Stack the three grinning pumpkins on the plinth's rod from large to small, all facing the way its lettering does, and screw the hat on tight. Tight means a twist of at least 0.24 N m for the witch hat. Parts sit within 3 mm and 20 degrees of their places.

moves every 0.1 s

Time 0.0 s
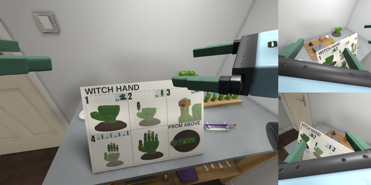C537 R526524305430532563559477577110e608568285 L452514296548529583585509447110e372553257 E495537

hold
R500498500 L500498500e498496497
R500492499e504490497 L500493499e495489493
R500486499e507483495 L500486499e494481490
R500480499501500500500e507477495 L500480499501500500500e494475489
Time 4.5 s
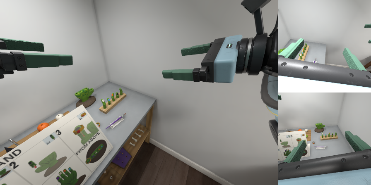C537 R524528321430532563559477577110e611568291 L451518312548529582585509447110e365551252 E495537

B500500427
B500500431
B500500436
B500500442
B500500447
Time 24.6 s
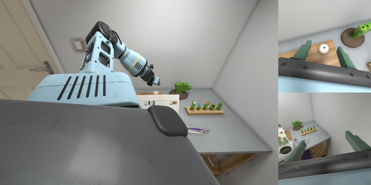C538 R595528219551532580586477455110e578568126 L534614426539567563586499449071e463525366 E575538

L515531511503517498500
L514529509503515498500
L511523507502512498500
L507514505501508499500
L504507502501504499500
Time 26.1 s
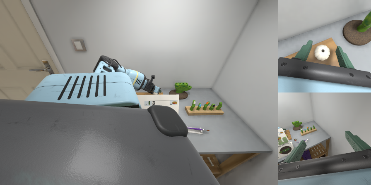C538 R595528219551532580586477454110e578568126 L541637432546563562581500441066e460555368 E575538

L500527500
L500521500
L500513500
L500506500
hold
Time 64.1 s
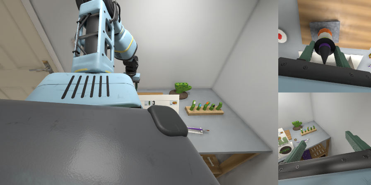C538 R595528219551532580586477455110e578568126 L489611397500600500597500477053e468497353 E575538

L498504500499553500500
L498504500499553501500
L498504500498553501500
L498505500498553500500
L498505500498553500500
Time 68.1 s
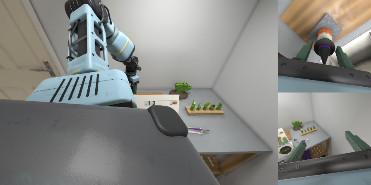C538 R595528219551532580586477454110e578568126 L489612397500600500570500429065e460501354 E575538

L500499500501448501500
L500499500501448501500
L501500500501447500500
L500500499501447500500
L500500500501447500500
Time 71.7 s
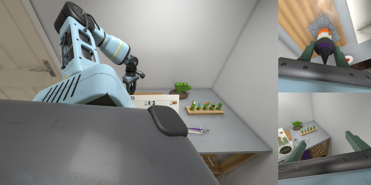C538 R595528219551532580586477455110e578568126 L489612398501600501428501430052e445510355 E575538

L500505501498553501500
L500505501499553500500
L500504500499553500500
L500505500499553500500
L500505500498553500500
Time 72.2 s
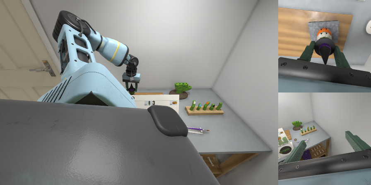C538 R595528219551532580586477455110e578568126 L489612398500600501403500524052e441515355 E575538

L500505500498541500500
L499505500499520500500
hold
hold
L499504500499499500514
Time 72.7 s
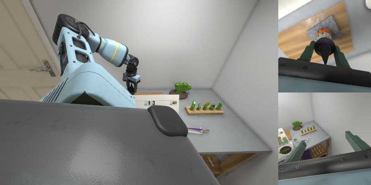C538 R595528219551532580586477454110e578568126 L489612398500600501419500558052e439517355 E575538

L499504500499499500513
L500504501
hold
L500499499500496500500
L500499499501478500500
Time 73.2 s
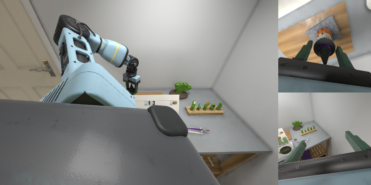C538 R595528219551532580586477454110e578568126 L489613398500600500417500556065e440517356 E575538

L500499500501458500500e503495499
L500499500501449500500
L500499500501447500500
L500499499501447500500
L500499499501446500500
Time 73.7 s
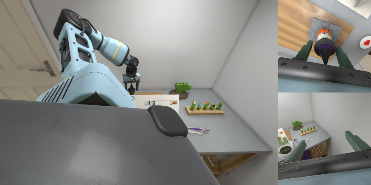C538 R595527219551532580586477454110e578568126 L489612398500600500405500469065e443513355 E575538

L500499499501447500500
L500500499501447500500
L500500500501447500500
L500499500501447500500
L500499500501447500500
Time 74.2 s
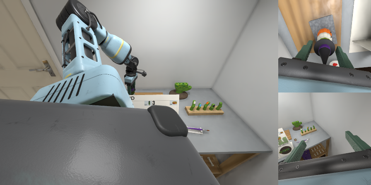C538 R595527219551532580586477454110e578568126 L489612397500600500476500403065e450507354 E575538

L500500499501447500500
L500500500501447500500
L500500500501447500500
L500499500501447500500
L500499500501447500500
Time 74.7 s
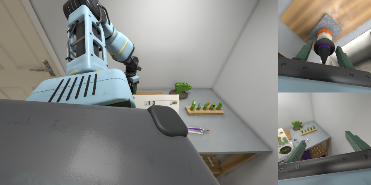C538 R595527219551532580586477454110e578568126 L489612397500600500570500428065e459501354 E575538

L500500500501447500500
L500500500501447500500
L500500500501448500500
L500500500500448500500
L500499500500447500500
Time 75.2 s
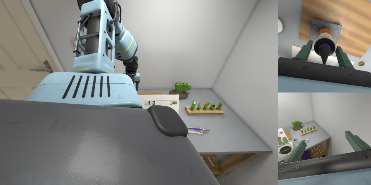C538 R595528219551532580586477454110e578568126 L489612397500600500598500521065e472497352 E575538

L500499500501447501500
L500500500501448501500
L501500500501452500500
L500500500500470500500
L500500500500489500500
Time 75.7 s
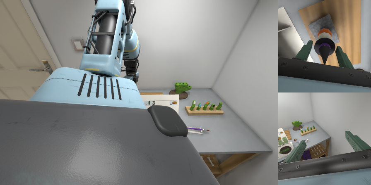C538 R595528219551532580586477454110e578568126 L489612397500600500547500588065e483496351 E575538

L500500500
hold
L500500500500501500474
hold
hold
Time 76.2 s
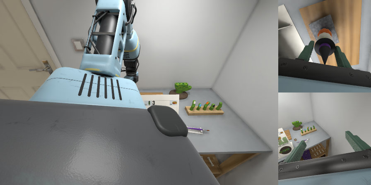C538 R595528219551532580586477454110e578568126 L489612397500600500546500589051e483496351 E575538

hold
L500500499500504500500
L500501499499523500500
L499501499499543500500
L499502500499551500500
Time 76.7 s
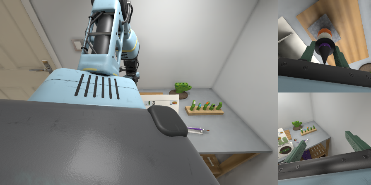C538 R595528219551532580586477455110e578568126 L489612397500600501573500569049e479496352 E575538

L499502500499553500500
L499503500499553500500
L499503500499553500500
L499503500499554500500
L499504500498554500500
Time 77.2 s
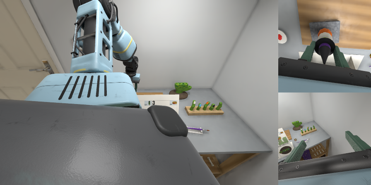C538 R595528219551532580586477455110e578568126 L489612397500600501597500475049e466498353 E575538

L498504500498553500500
L498504500499553500500
L499504500498553500500
L499504500498553500500
L499504500498554500500
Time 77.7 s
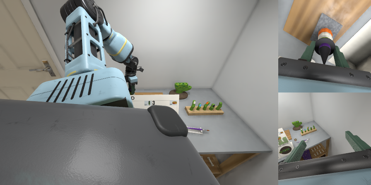C538 R595528219551532580586477455110e578568126 L489612397500600501531501405049e454503354 E575538

L499505500498554500500
L499505500497553500500
L499505500497553500500
L499505500497553501500
L499505500498553501500
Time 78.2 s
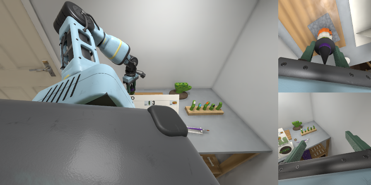C538 R595528219551532580586477455110e578568126 L489612398501600501435501424049e445510355 E575538

L500504500498553501500
L500505500498553501500
L500505500498553501500
L500505500498554501500
L500505499498554501500
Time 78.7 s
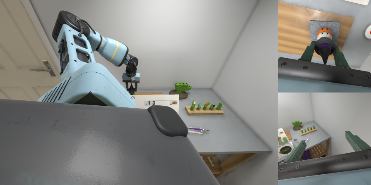C538 R595528219551532580586477454110e578568126 L489612398501600501401501514049e440515355 E575538

L500505499498550501500
L499505499499531501500
hold
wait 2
L499505500499500501516
hold
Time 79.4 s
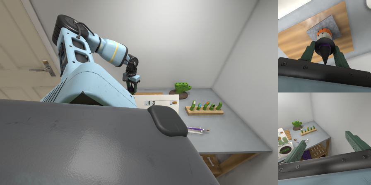C538 R595528219551532580586477454110e578568126 L489612398500600500419500558049e439517355 E575538

hold
hold
hold
hold
hold
hold
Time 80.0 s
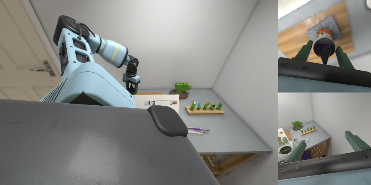C538 R595527219551532580586477455110e578568126 L489613398500600500419500558065e439518355 E575538

L500499499501488500500
L500499499501466500500
L500499500501451500500
L500499500501447500500e505493499
L500499499501446500500
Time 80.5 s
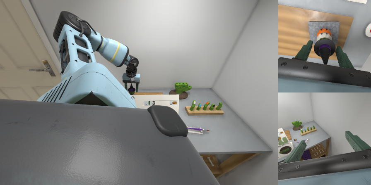C538 R595527219551532580586477454110e578568126 L489613398500600500400500498065e441515355 E575538

L500499499501446500500
L500499500501446500500
L500499500501446500500
L500499499501446500500
L500499499501446500500
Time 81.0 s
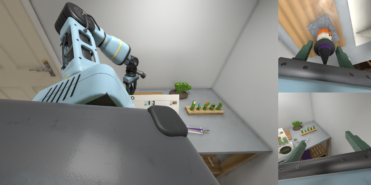C538 R595527219551532580586477454110e578568126 L489612397500600500450499413065e447509355 E575538

L500499500501446500500
L500499500502446500500
L500500500502446500500
L500500499501446500500
L500500500501446500500
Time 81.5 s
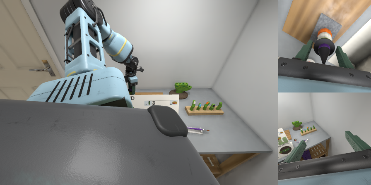C538 R595527219551532580586477454110e578568126 L489612397500600500549500413065e456503354 E575538

L500499500501447500500
L500500500501447500500
L500500500501446500500
L500500500501446500500
L501499500501447500500
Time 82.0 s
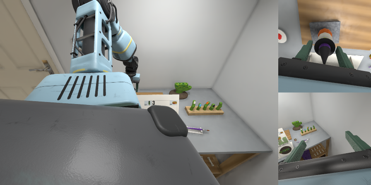C538 R595527219551532580586477454110e578568126 L489612397500600500600500497065e468498353 E575538

L501500500501446500500
L500500499500446500500
L500499500500447500500
L500499500501447500500
L500500500501459500500
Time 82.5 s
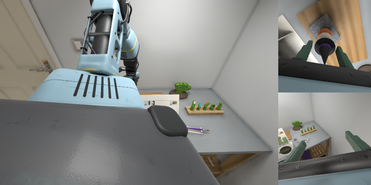C538 R595527219551532580586477454110e578568126 L489612397500600500555500584065e481496351 E575538

L500500500500480500500
L500500500
hold
hold
L500500500500501500474
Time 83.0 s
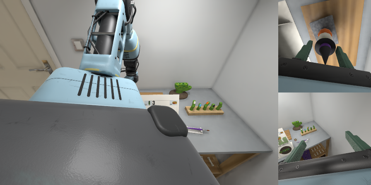C538 R595527219551532580586477454110e578568126 L489612397500600500539500592065e483496351 E575538

hold
hold
hold
L500500499500512500500
L500501499500533500500
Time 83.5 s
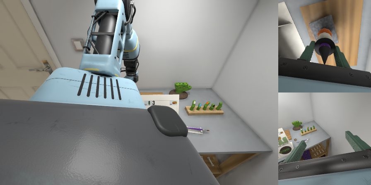C538 R595527219551532580586477454110e578568126 L489612397500600500545500589052e482496351 E575538

L499501499499548500500
L499502499499552500500
L499503499499552500500
L499503499498553500500
L499503499498553500500
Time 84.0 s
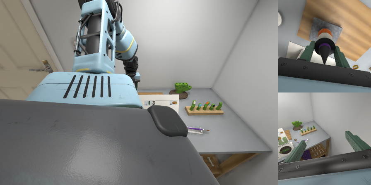C538 R595527219551532580586477455110e578568126 L489612397500600500599500514052e470497353 E575538

L499504500499552500500
L499504500499552500500
L499505500499552500500
L499505500499553500500
L499505500498552500500
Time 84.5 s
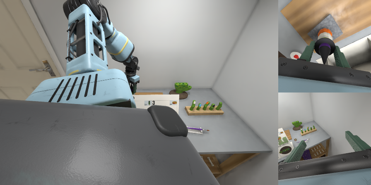C538 R595527219551532580586477455110e578568126 L489612397500600501565500424052e458502354 E575538

L499505500498552500500
L499506500498553500500
L498506500499553500500
L498506500498552500500
L499506500498552501500
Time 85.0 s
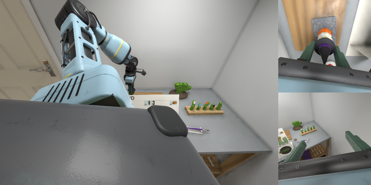C538 R595528219551532580586477455110e578568126 L489612398500600501471501404052e448508355 E575538

L499506501498552501500
L499506501498552500500
L499506501498552500500
L499505501499549500500
L500505500499542500500
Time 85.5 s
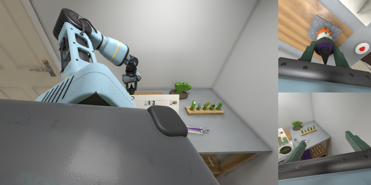C538 R595527219551532580586477455110e578568126 L489612398500600500405500470049e442514355 E575538

L500505500499533501500
L499505500499526501500
L499505500499517500500
L499505500499508500500
hold
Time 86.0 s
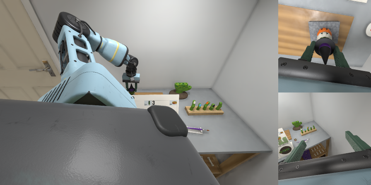C538 R595527219551532580586477454110e578568126 L489612398500600500400500509049e440516355 E575538

hold
L500504499499517501500
L500505500499530501500
L500504500499522500500
L499504500499509500500
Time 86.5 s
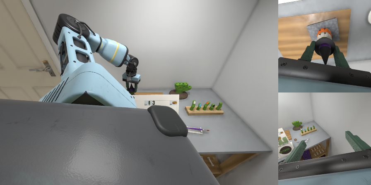C538 R595527219551532580586477454110e578568126 L489612398500600500406500535049e440517356 E575538

hold
hold
L499504499500502500531
hold
L500503500
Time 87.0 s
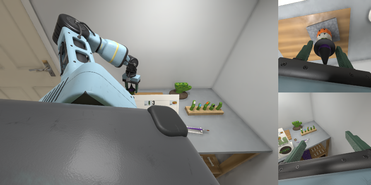C538 R595527219551532580586477454110e578568126 L489613398500600500407500537070e440517355 E575538

hold
L500498500
L500491500
L500483500
L500474500
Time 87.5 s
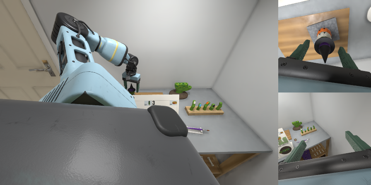C538 R595527219551532580586477454110e578568126 L489610398500600500407500537080e439515354 E575538

L500466500
L502462500500500501500e493490491
L506463500500500502500
L519473500500500507500
L532485500500500512500
